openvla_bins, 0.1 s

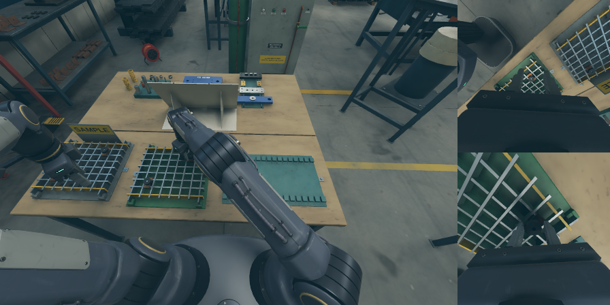R -174 11 811, 0 60 80, 66 -60 45, 41. L -433 73 526, 0 59 80, -68 -59 43, 41. Base. Camera 723, 0 -60 -80

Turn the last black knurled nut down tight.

128 128 128 128 105 97 96 128 128 128 128 128 128 94 128 128 128
